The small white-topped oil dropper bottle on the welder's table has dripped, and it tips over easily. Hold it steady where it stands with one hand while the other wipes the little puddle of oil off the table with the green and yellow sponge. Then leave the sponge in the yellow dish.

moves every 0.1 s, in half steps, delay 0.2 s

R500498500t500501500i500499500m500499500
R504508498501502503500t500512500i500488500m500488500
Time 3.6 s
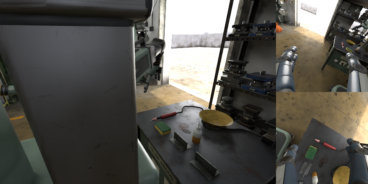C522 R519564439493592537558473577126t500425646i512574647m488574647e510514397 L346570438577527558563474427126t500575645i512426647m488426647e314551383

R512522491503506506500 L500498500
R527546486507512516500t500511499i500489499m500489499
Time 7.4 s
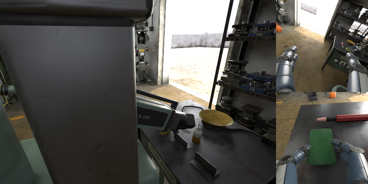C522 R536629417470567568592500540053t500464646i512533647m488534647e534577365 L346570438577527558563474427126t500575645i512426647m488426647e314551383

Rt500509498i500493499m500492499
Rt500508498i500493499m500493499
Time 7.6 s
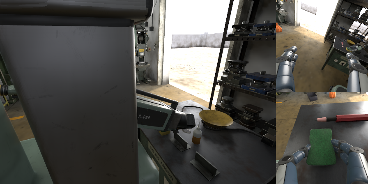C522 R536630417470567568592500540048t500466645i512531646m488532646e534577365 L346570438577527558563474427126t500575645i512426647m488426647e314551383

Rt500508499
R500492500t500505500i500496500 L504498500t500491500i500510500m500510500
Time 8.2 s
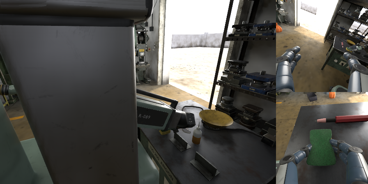C522 R536627417471567568592500539044t500468645i512528646m488530646e534576365 L348569438577527558563474427112t500566646i512436647m488436647e315551383

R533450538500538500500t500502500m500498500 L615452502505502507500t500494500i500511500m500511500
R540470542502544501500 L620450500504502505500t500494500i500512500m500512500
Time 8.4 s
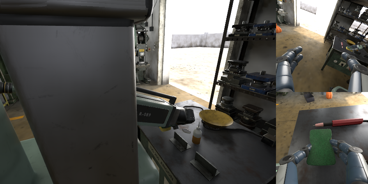C522 R538622419476567570595500533046t500467646i512529646m488531647e533572365 L355567438577528558564476427102t500561646i512442647m488442647e321548383

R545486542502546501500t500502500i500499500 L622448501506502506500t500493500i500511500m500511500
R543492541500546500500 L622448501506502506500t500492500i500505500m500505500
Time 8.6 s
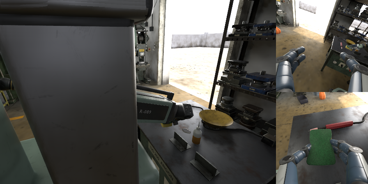C522 R541618423484567572598500521047t500466646i512529647m488531647e531568366 L366562438577529558564478426092t500557646i512449647m488449647e330544382

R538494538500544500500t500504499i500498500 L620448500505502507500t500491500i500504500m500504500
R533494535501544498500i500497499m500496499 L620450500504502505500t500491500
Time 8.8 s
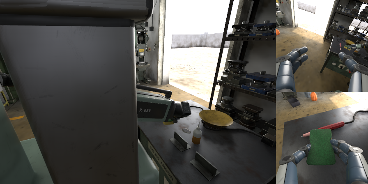C522 R545617426494567574600501507048t500465646i512530647m488531647e529567368 L377558438576529557564481425081t500553646i512456647m488456647e339540381

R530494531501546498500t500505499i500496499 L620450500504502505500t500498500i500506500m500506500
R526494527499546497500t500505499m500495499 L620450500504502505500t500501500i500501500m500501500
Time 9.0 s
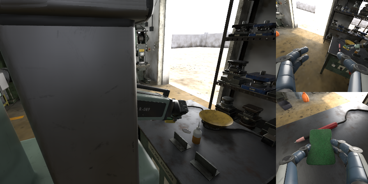C522 R549617430504567574600501494048t500465646i512530647m488531647e528567371 L388553438576530557564483425074t500548646i512457647m488457647e348536380

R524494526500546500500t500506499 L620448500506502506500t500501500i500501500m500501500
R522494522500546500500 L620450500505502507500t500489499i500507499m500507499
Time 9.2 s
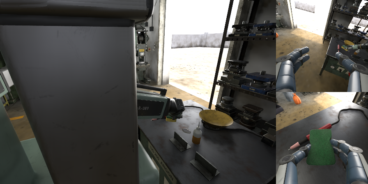C522 R551616432512567573599501484048t500466646i512530646m488531647e525566373 L396550438576531557563485424070t500545646i512458647m488458647e357533380

R521494519500546500500t500505499 L619450498503502506500t500499500i500499500m500499500
R520494517501546498500 L621450494504502505500t500499500
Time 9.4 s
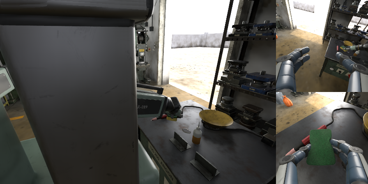C522 R555616434524567570594501467047t500466646i512529646m488531647e522566376 L409545438576532557563488423070t500546646i512459647m488459647e366529379

R519496516501544498500t500504500i500497500m500496500 L621450491504502505500
R517498515501544498500t500503500i500498500 L621452487504502505500
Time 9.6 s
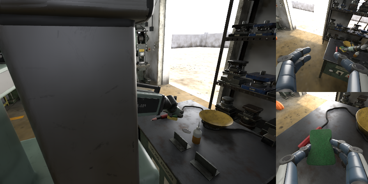C522 R557616436534568565589501454047t500466645i512529646m488531647e520566379 L420541438575533557563490423063t500542646i512462646m488462646e374525379

R516498512500544500500m500497500 L620452484504502505500
R516498509500546500500m500497499 L621454483504502505500i500499500m500499500
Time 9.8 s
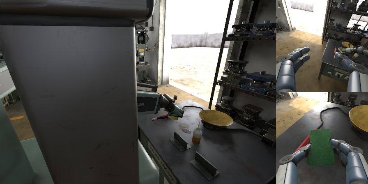C522 R559616437542567560582500442047t500466646i512529647m488531647e517566382 L431536437575534557563492423067t500543646i512459647m488459647e383522378

R514496504500546500500t500503499 L620454480502502504500
R512496500501546498500 L620454477502502504500
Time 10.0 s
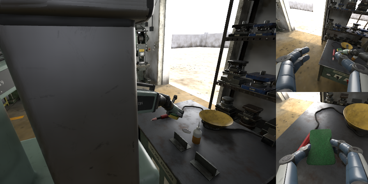C522 R560616438550568554574500432048t500466646i512530647m488531647e515566386 L442532436575534557562494422067t500543646i512459647m488459647e392518377

R512496500501546498500 L618454472502502504500
R512496503501548498500t500505499i500497499m500496499 L619456470502502504500
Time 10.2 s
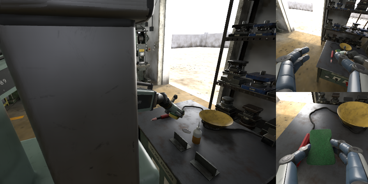C522 R562616438557568547564500423048t500465646i512530647m488531647e513566390 L453529434574535557562495422068t500543646i512458647m488458647e400515376

R514496504500546500500t500508499i500495499m500494499 L619456467502502504500
R514496504500542500500m500493499 L619458463501502505500
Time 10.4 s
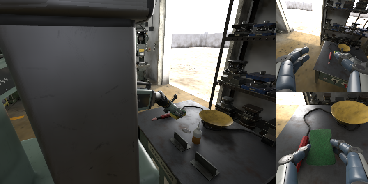C522 R563616438563567539552500415048t500465646i512530647m488531647e511566394 L463525432574536557562497422068t500543646i512458647m488458647e409511375

R510496503501534498500m500494499 L616458459
R506496501501524498500t500505499i500497499m500496499 L615460453501502503500
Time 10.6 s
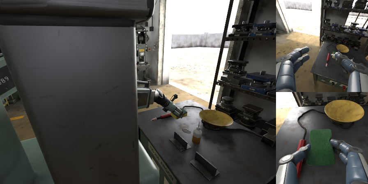C522 R565616438568567530540500408046t500466646i512529646m488531647e510566399 L474521429574537557562498421068t500543646i512458647m488458647e417508373

Rt500504499 L613462452501502503500
R500498500t500503500i500498500m500497500 L613462448
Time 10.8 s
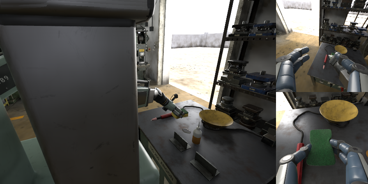C522 R566616438571567523531500405045t500467646i512528646m488530647e510566403 L485518425573538556561499421068t500543646i512458647m488458647e426504371

Rt500502500i500499500m500497500 L613464445499500502500
Rm500498500 L611466440499500502500
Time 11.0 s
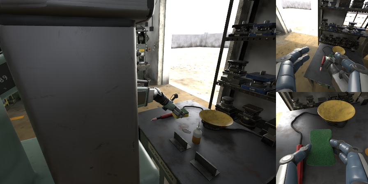C522 R566615438571567521527501404045t500467645i512528646m488530647e510567405 L495514421573538556561500421068t500543646i512458647m488458647e434501368

L610466439499500502500
Rt500503499 L609468436499500502500
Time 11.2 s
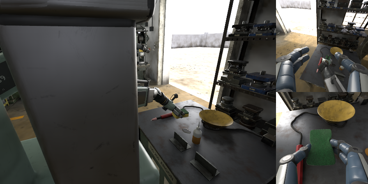C522 R566616438571567520527500404047t500466646i512529647m488531647e510567405 L505511416573539556561500421068t500543646i512458647m488458647e443498365

L607468435499500502500
L608468433499500502500
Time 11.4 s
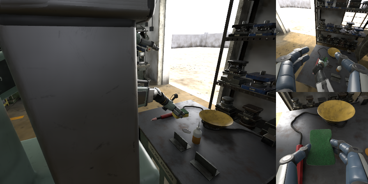C522 R566616438571567520527500404047t500466646i512529647m488531647e510567406 L515509410573540556561500421068t500543646i512458647m488458647e452495361

Rt500505499m500496499 L607468435499502502500
Rt500507499i500496499m500495499 L608468433497502501500
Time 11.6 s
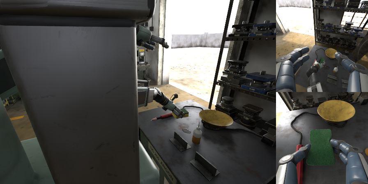C522 R566616438571567520527500404048t500465646i512529647m488531647e510567405 L525506405572541556561500421068t500543646i512458647m488458647e461492357

Rm500494499 L607468435497500501500
Rm500495499 L607468435497500501500
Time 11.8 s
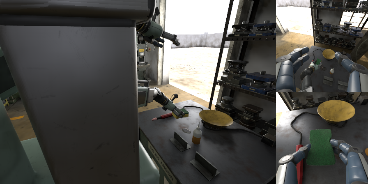C522 R566616438571567520527500404048t500466646i512529647m488531647e510567405 L535504399572541556561500421068t500543646i512458647m488458647e469490353

Rt500505499i500497500 L605468434499500502500
Rt500504499i500498500m500497499 L597470441499500502500
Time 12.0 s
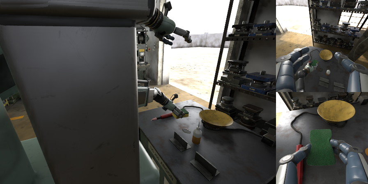C522 R566616438571567520527500404046t500467646i512529646m488531647e510567405 L544501393572542555561500421068t500543646i512458647m488458647e478486349

Rt500503500 L576476452499500502500
Rt500502500i500498500 L551482467
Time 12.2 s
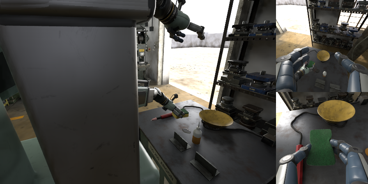C522 R566616438571567520527500404046t500467645i512529646m488530647e510567405 L554498387571543555561500421068t500543646i512458647m488458647e487483345

Rm500497500 L524490482
hold
